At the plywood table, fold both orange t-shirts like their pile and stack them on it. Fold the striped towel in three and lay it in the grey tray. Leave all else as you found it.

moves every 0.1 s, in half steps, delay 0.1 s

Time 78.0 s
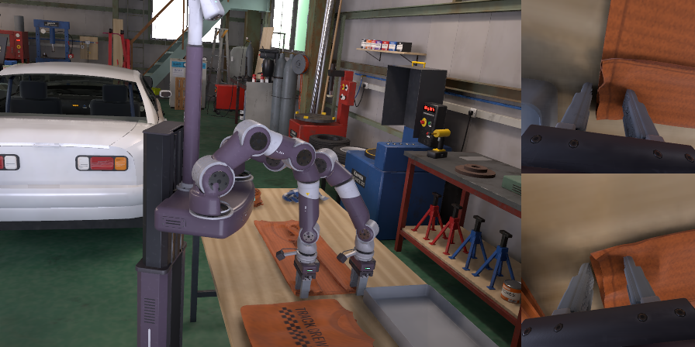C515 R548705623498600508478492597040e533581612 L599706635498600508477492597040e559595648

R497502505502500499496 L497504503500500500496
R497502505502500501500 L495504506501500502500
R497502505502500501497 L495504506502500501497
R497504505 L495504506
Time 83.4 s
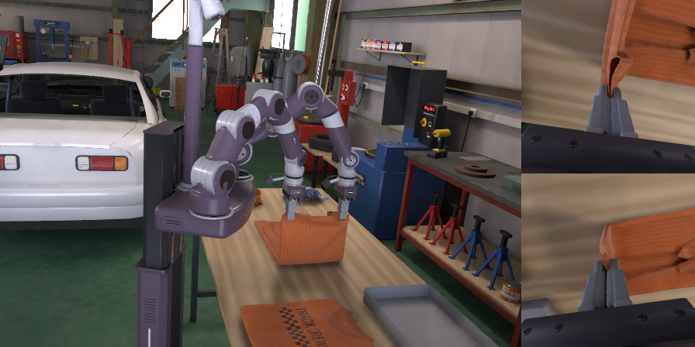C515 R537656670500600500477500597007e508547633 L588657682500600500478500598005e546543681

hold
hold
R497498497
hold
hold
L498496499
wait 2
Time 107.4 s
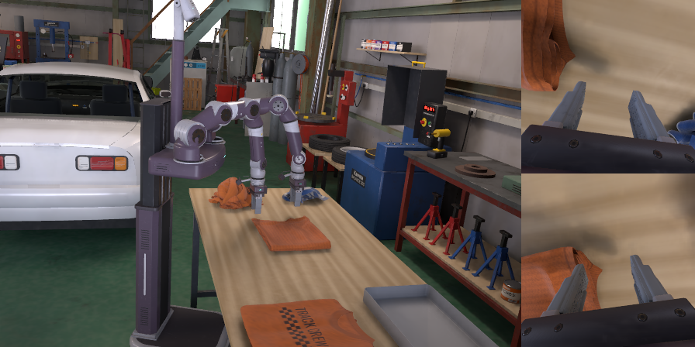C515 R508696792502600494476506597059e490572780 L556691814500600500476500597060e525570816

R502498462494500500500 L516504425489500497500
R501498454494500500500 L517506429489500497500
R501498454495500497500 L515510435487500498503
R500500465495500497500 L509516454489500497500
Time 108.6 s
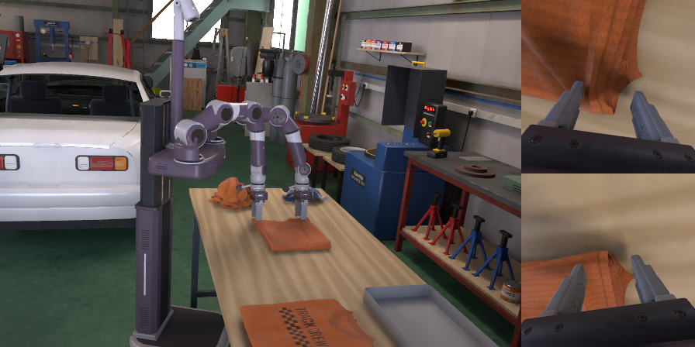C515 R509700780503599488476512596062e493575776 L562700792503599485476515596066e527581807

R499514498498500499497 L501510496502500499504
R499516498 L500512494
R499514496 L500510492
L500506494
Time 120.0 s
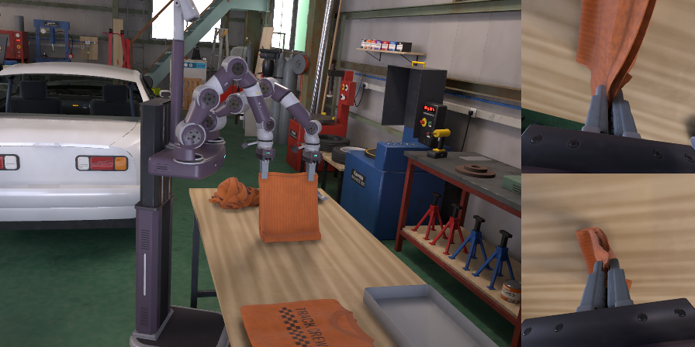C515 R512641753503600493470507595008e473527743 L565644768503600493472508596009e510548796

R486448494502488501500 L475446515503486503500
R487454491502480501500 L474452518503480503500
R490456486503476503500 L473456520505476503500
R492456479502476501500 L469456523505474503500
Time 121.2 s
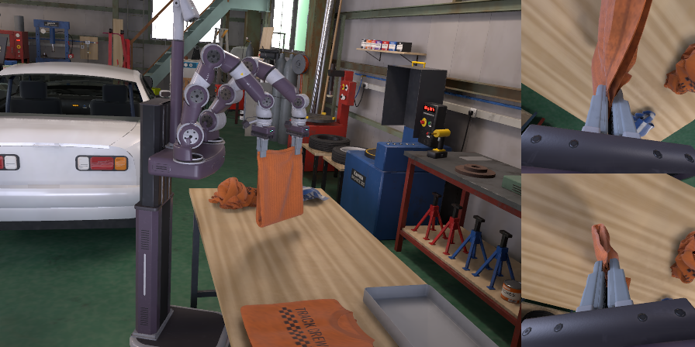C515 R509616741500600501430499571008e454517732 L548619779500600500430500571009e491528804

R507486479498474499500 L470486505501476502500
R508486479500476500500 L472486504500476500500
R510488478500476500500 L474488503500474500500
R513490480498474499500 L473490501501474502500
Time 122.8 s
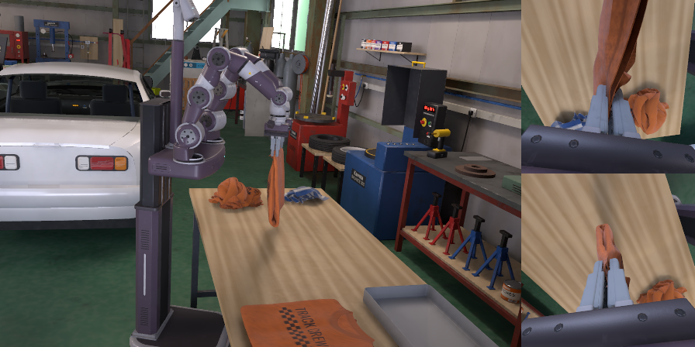C515 R522611725500600500401500514008e462519728 L529614780500600500401500515008e476520808

hold
hold
hold
R497496503 L497498503
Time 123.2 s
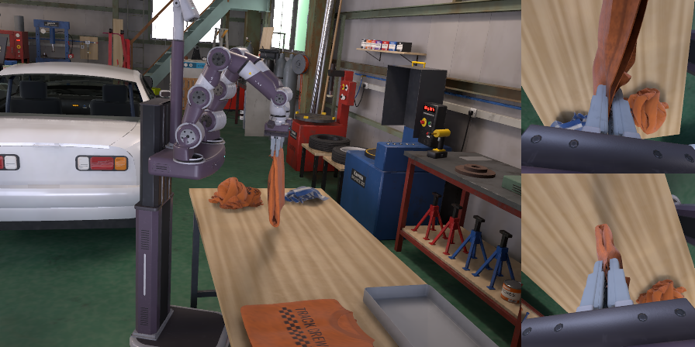C515 R522611726500600500401500514008e462519728 L529614780500600500401500515008e477520808

hold
hold
L498498501
hold
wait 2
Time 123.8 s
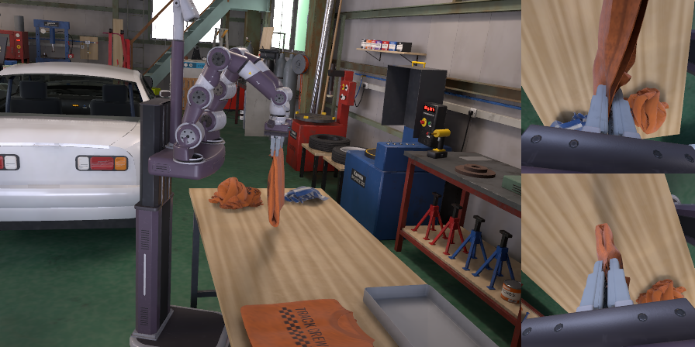C515 R521611726500600500401500514008e461519728 L529614780500600500401500515008e476520808

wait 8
B500498501
B500493502
B501488503
B501482504
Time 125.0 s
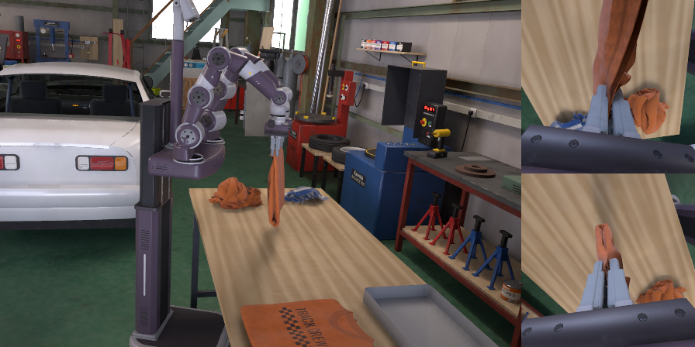C515 R522611726500600500401500514008e461519727 L529614780500600500401500514008e476520807

B502477505
B502472507
B502467508
B502462509
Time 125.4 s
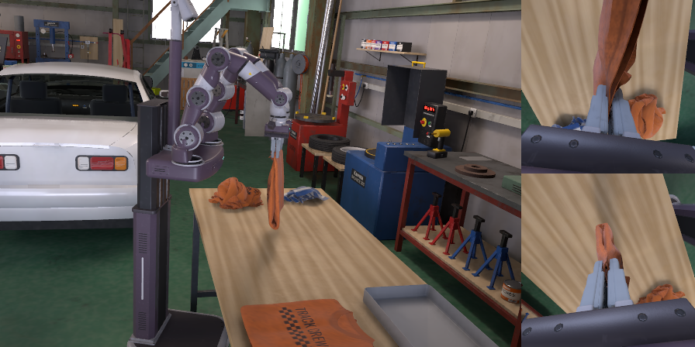C515 R522611717500600500401500512008e462519718 L528614771500600500401500513008e475520798

B503458510
B503454512
B504450513
B504446514
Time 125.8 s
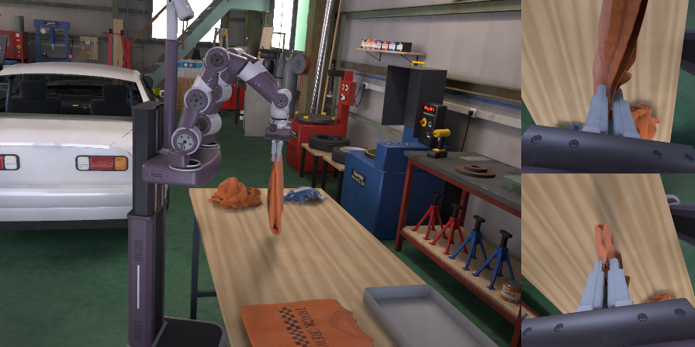C515 R522611702500600500400500509008e462519701 L527614756500600500400500510008e473520781

B504443514
B504440515
B505437516
B505434516
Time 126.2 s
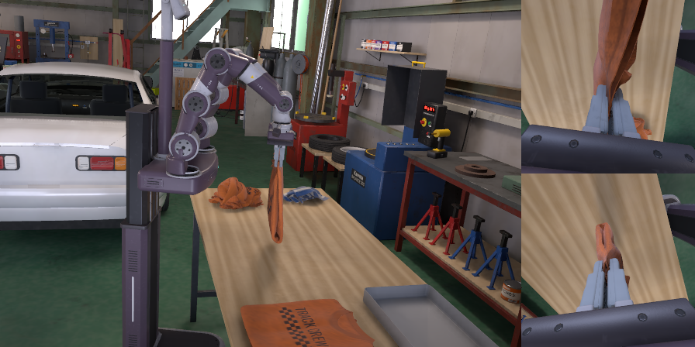C515 R524611681500600500400500505008e464519677 L526614736500600500400500505008e471520758

B505432516
B505429517
B505428518
B506428518
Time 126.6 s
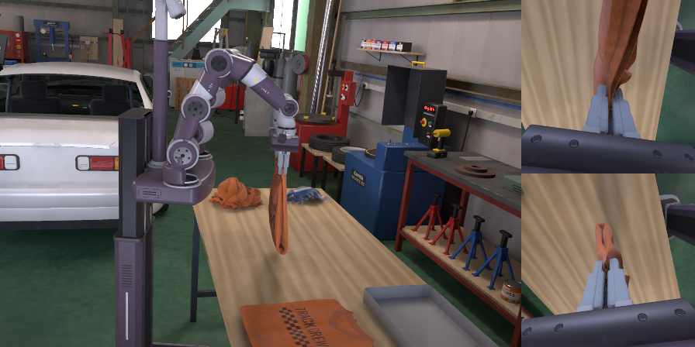C515 R527611656500600500400500500008e467519649 L526614711500600500400500500008e470520730

B506428518
B505427518
B505427518
B506428518
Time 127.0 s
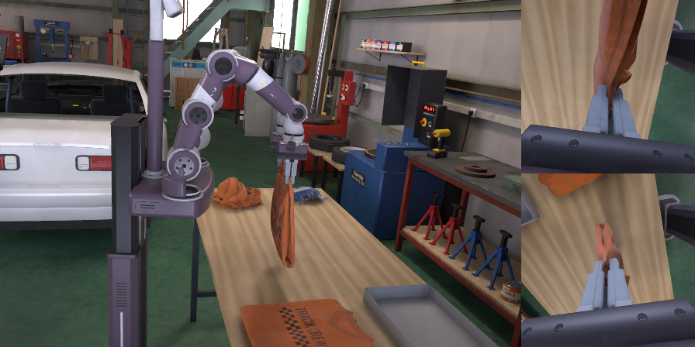C515 R531611629499600500400500494008e472519620 L528614684500600500400500495008e471520701

B506429518
B505429518
B505431517
B505433517
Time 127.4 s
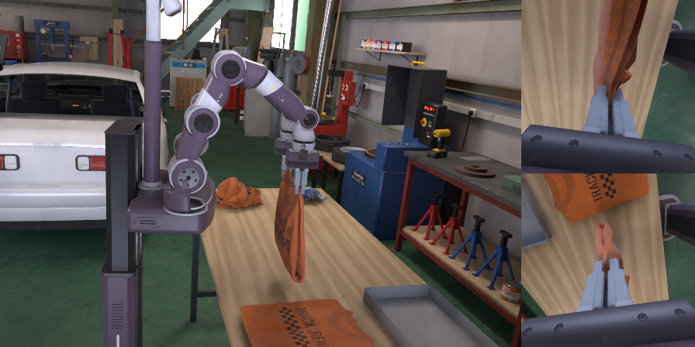C515 R537611604500600500401500489008e479519591 L531614658500600500401500489008e473520672

B505436516
B504439515
B504442514
B504446514
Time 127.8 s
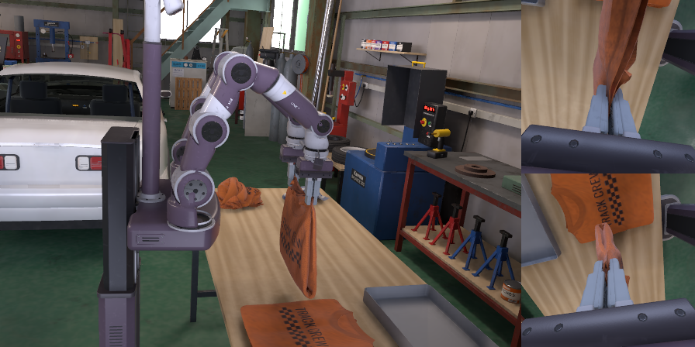C515 R544611580499600500401500484008e486519565 L535614634500600500401500484008e476520645

B504449513
B503452512
B503456510
B503462509
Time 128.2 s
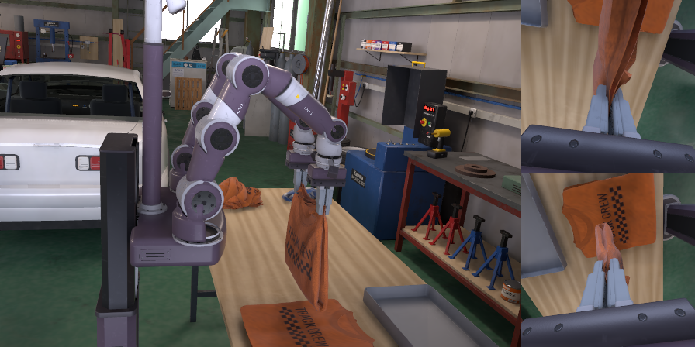C515 R550611563499600500402500480008e493519544 L539614616500600500402500480008e480520625

B502466508
B502471508
B502476506
B501481505
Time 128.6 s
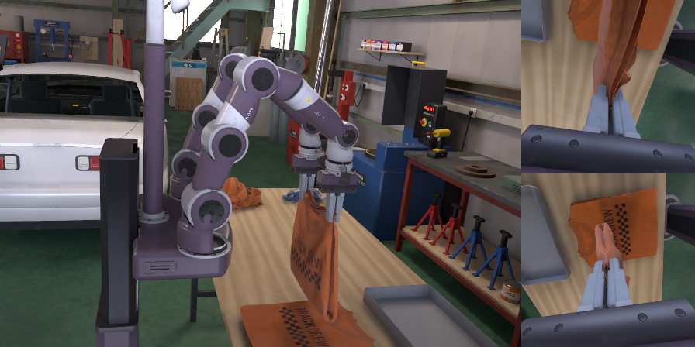C515 R555611550499600500403500477008e498519531 L542614603500600500403500478008e483520611

B500486503
B500492502
hold
hold
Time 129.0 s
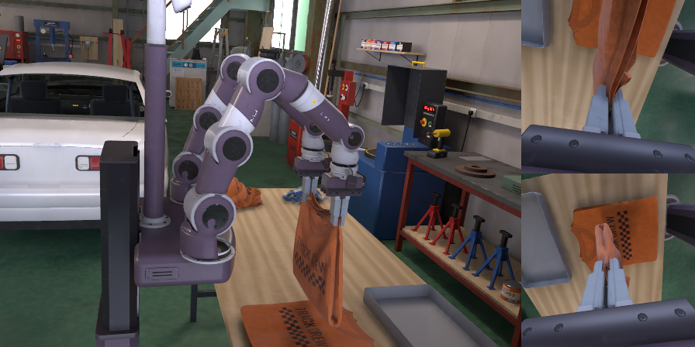C515 R556611545499600500403500476008e500519525 L544614598500600500403500477008e484520605

hold
hold
hold
hold
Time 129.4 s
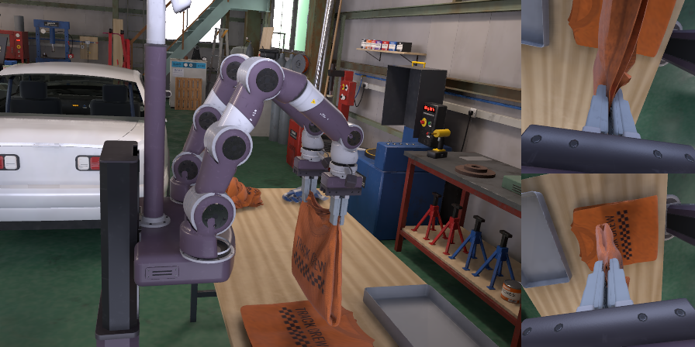C515 R556611546500600500403500476008e500519525 L543614599500600500403500477008e484520605

hold
hold
hold
hold
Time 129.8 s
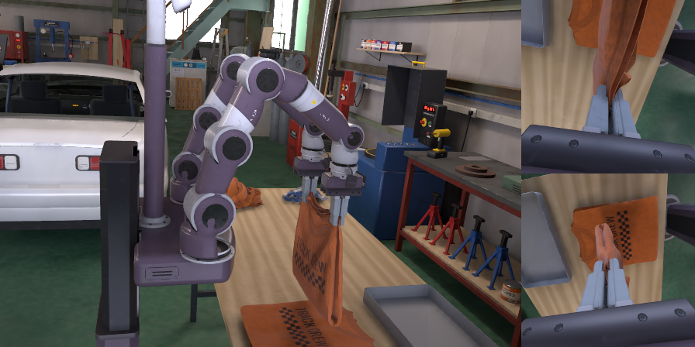C515 R556611546500600500403500476008e500519525 L543614599500600500403500477008e484520605

hold
hold
R486498487 L486498487
R476498476499500502500 L474498476499500502500
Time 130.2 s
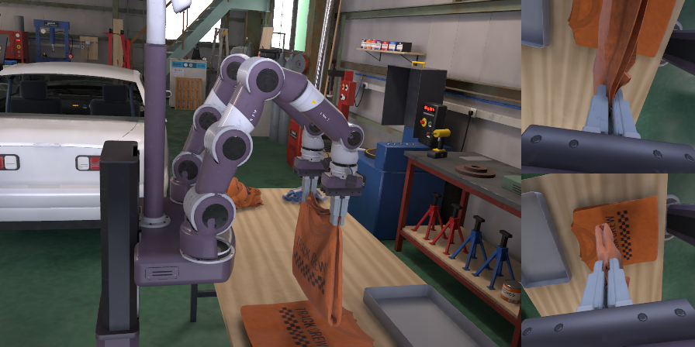C515 R556611545500600500403500476008e500519525 L543614598500600500403500477008e484520605

R465498464499500504500 L465498464499500504500
R459500460499500504500 L459500460500498506500
R457500458497498505500 L455502459498498507500
R455502461498498507500 L453502461497500505500
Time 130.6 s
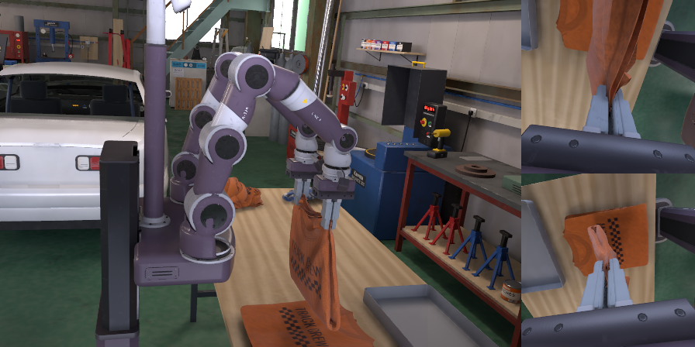C515 R549611538497600500403497476008e495517522 L536614591496600500403496476008e481519603

R455504465498500507500 L455502465497500505500
R453504468497500505500 L454502470498498507500
R452504470497500505500 L450504473498498507500
R451504475498500507500 L449504475498500507500
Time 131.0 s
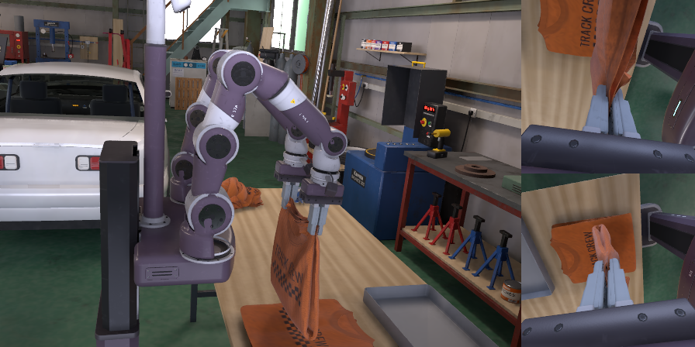C515 R540612531493600499403493476008e488516519 L527615584493600499403493476008e476518601

R450504479498500507500 L450504479498500507500
R449504483497498505500 L449506482498500507500
R445508483497498505500 L443508483
R439512484497500505500 L437510485499498504500
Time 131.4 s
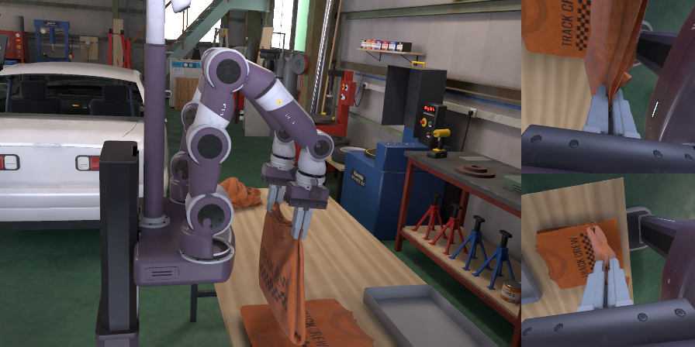C515 R530613526489599497404489476008e481515517 L516616579489599498404488476008e472517601

R437516485497500505500 L438514487498498507500
R444518487500500506500 L444520487498500507500
R460524491500500506500 L460526491
R480532495 L480530495499500504500
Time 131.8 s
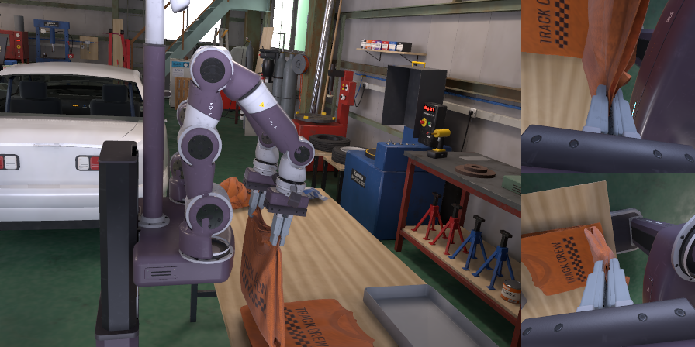C515 R515618522485599497404485476008e474515516 L502621575485599497404485476008e467516601

R496538499499500502500 L496538501
R509542504 L510542505
R529532508 L528532509
R545520512 L543520511
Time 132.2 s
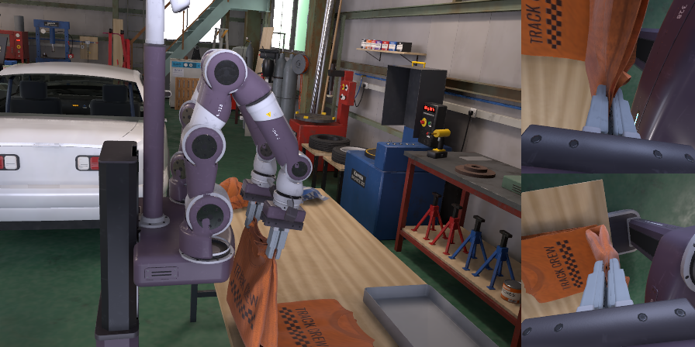C515 R515627522483598496404483476008e481516517 L502629575483598496404482476008e473518598

R552514514 L549514513
R554512515 L553514516
R553516516 L550516515
R548520513 L546518514
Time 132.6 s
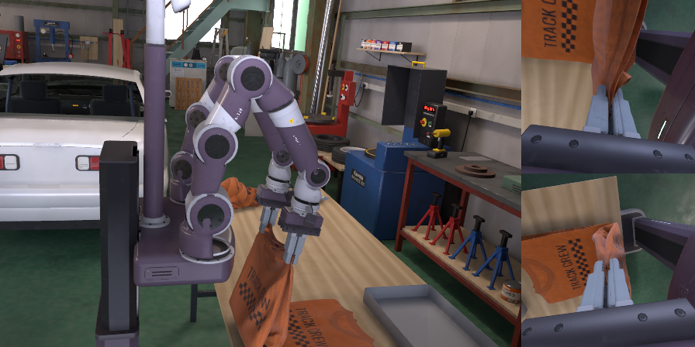C515 R527630525483598496405482476008e494518520 L513633578483598496405482476008e482521596

R545522512 L541522513
R543524512 L539524512
R534520511 L532520509
R521514507 L521514507
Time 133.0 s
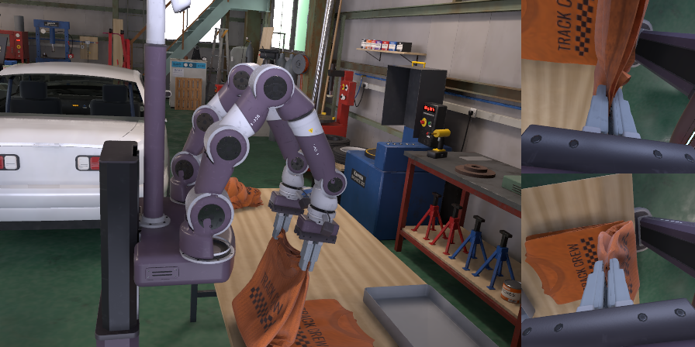C515 R537636528483598496405482476008e506522522 L523638581483598496405482476008e491526596

R509506504 L509506504
hold
hold
hold
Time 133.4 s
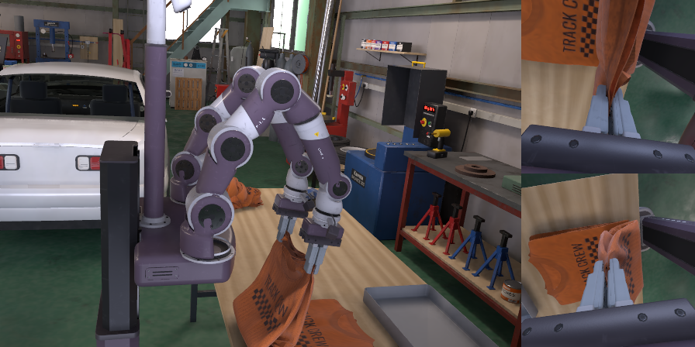C515 R540637528483598496404483476008e510524523 L525640581483598496404483476008e494527595

hold
hold
R499498502
hold
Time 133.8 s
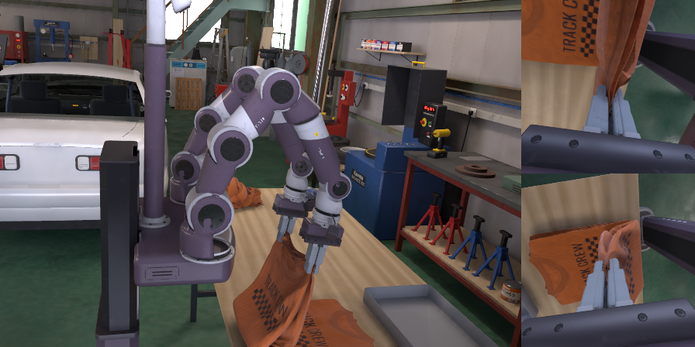C515 R540637528483599496404483476008e510524523 L525640581483598496404483476008e494528595

hold
hold
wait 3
R509506502 L507506504
R521514507 L519514507
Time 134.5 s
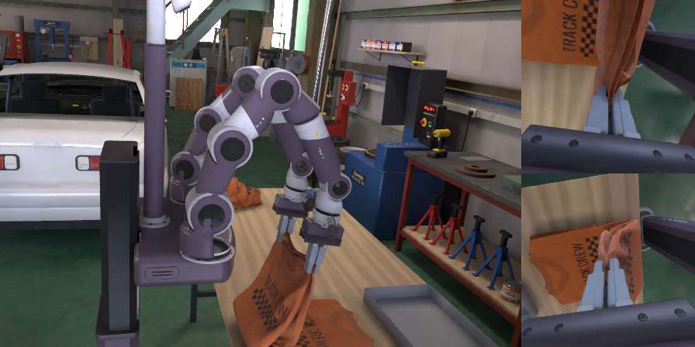C515 R540637529483599496404483476008e510524523 L525640581483598496404483476008e494527595

R530522510 L530522510
R536528510 L534528511
R539532512 L536532510
R536532510 L534530511499498498500
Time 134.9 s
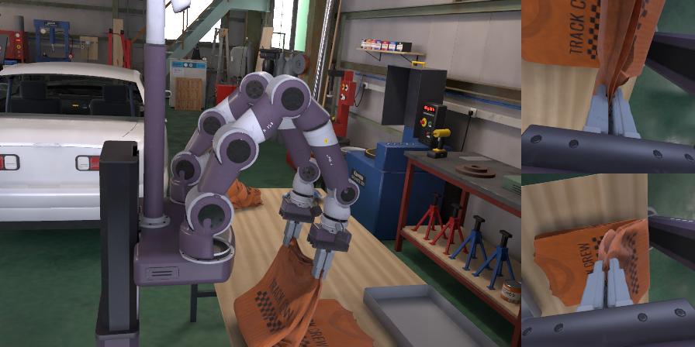C515 R546642530483598496404483476008e517528525 L531645583483598496405482476008e501532595

R534532511 L532530511
R532532511 L532532509499500498500
R532534509 L532532509
R534534509 L534532509
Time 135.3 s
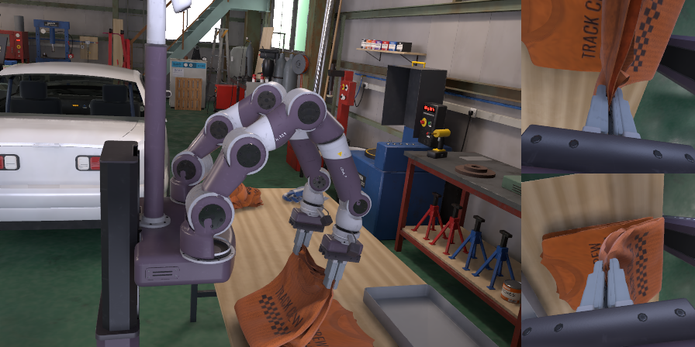C515 R555650533483598496405482476008e526535527 L539652585483598496405482476008e509539596

R534536509 L532534509
R532536509 L530536510
R530538510 L529536508
R529538508 L529536508
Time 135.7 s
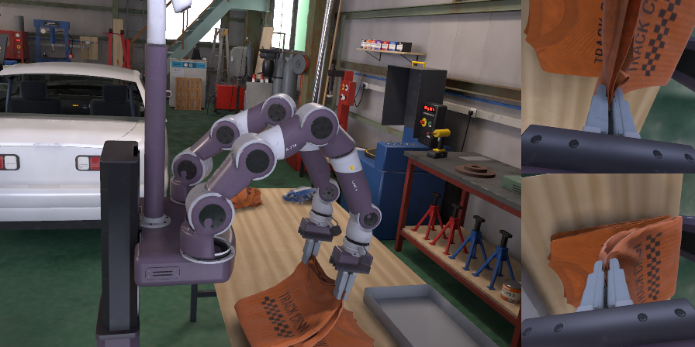C515 R563658534483598496405482476008e534544529 L547660587483598496405482476008e516547596

R529538508 L529536508
R529540508 L528538509
R528542509 L525540507
R525542507 L523540508
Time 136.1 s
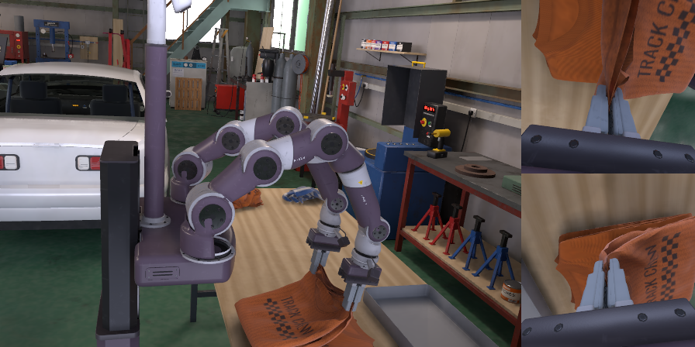C515 R570668536483598496405482476008e541553530 L554669589483598496405482476008e522556597

R521542507498500501500 L521540507
R518542505 L518540505
R516544506 L516542506498500501500
R516546504 L516544506
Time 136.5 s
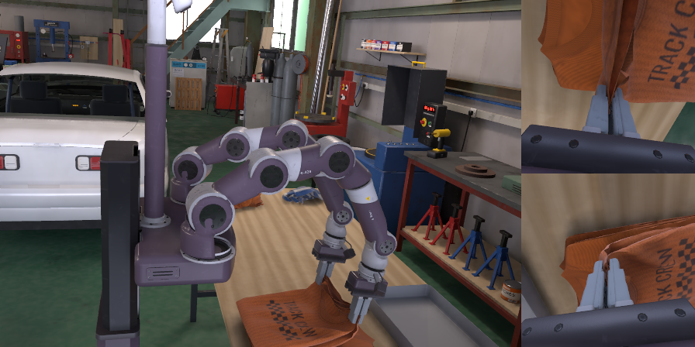C515 R575677538482598495405481476008e546564532 L559678590483598496405482476008e527566598

R514548504500500500500 L514546504500500500500
R514546504 L511544503
R509538504 L507536502
R502528501 L503524503
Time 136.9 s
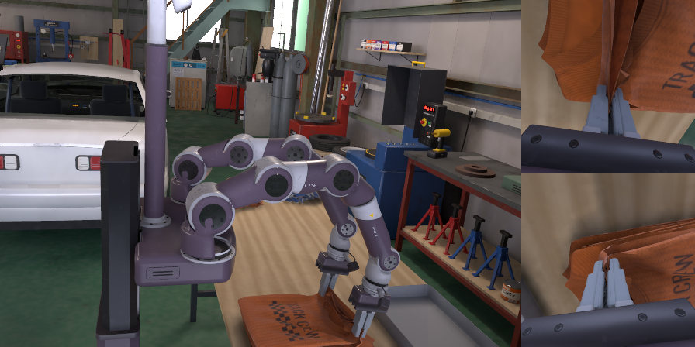C515 R579688538481598495405481476008e550575533 L562689591482598495405481476008e530576598

R498514501 L501512502
hold
hold
hold
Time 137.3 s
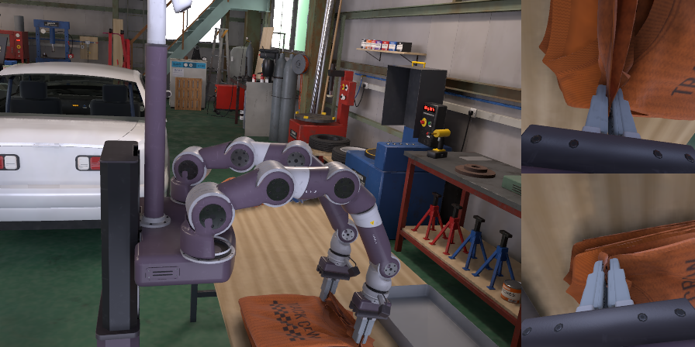C515 R579692539482598495405481476008e551578533 L563692591482598495405482476008e531580598

hold
hold
L496502501
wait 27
R500492500 L498494501501500502500
R502486499 L500488500
R506486500 L504488501
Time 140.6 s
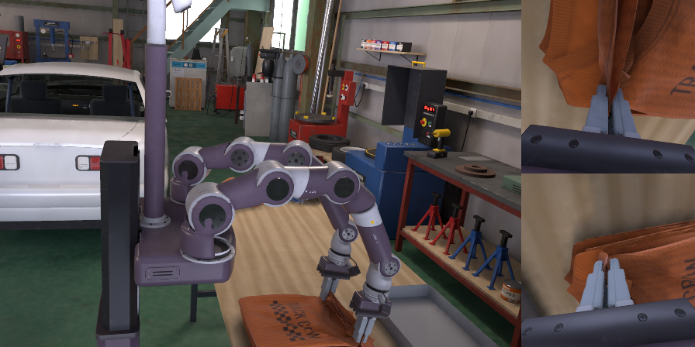C515 R580691539482598495405481476008e551578533 L563691591481598495405481476008e531580598

R511490501500498500500 L511492501
R515494502 L515496502
R520498503500500500500 L518498503
R520498503 L518498503
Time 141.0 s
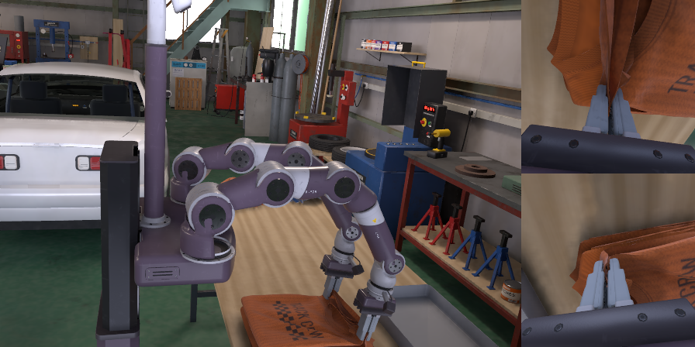C515 R583690539481598495405481476008e551578533 L566690591481598496405481476008e531580599

R513498502 L515498502
R507498502 L509498502
L501498502
hold
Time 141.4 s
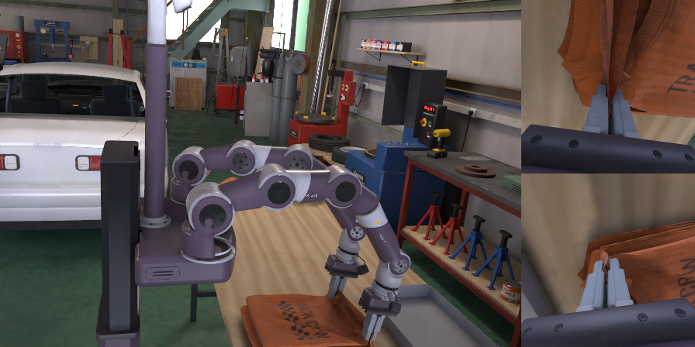C515 R586690539481598495405480476008e552580533 L569690591481598496405481476008e532583599

hold
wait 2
L498500501
L499500502
hold
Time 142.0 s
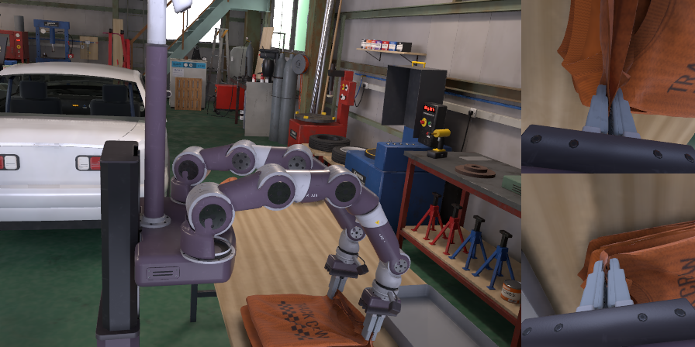C515 R585690539481598495405481476008e552580533 L569690591481598496405481476008e532583599

hold
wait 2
R509500504502500493521 L509498504500500494520
R523498508502500487525 L523498508501500487524
R528498509502500487500 L528500509502500487500
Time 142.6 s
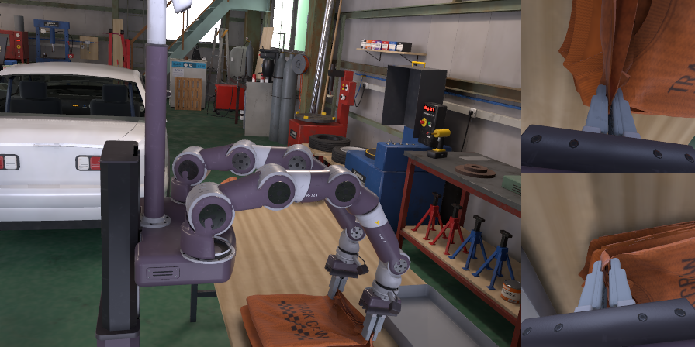C515 R587690539483598496405483476024e552580533 L570690592483598496405482476011e532583599

R525498507503500489503 L525500507503500489503
R523500508504500491500 L525500507504500491500
R525498507504500491500 L525500507504500491500
R526500509502500491500 L523500508502500491500
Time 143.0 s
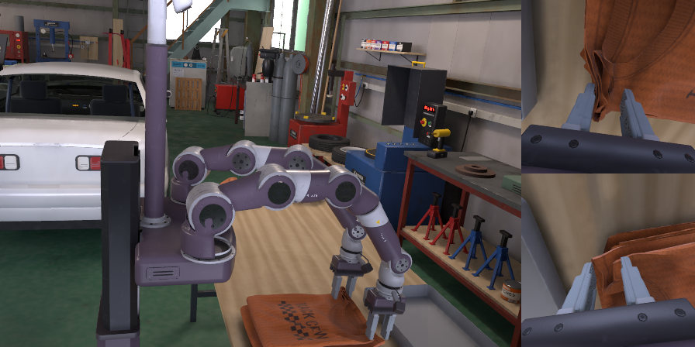C515 R593690541491600498403491476036e552581533 L577690594491600497403491476036e532584600

R523500508502502491503 L524498510502500491503
R523502508502502491500 L524500510502500491500
R525502507502500491500 L525502507501500489500
R525502507502498491500 L525502507504500491500
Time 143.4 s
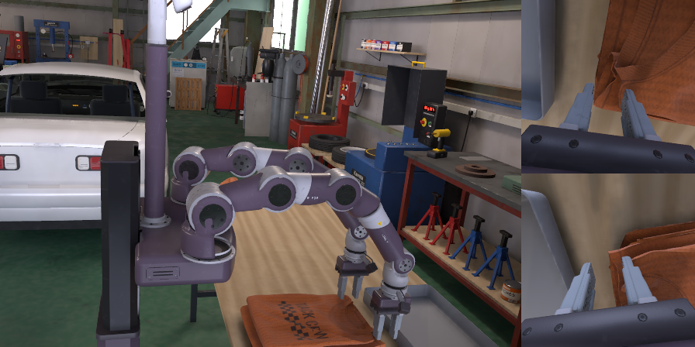C515 R599691543498600499403498476039e552583533 L583691595497600499403497476039e533586600

R521502508502500491500 L523502508504500491500
R512498505502500493500 L511502503
R502498501 L502498501
hold
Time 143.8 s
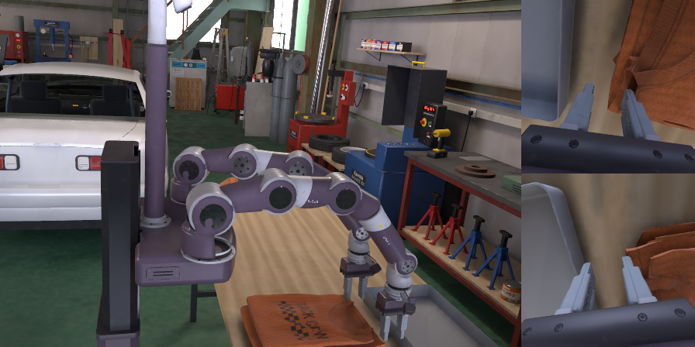C515 R604691544503600501403503476039e553585533 L587692596503600500403503476039e533588601

hold
hold
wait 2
R501474502500504500507 L501474502500504500507
R503448503500510500513 L502450501500510500513
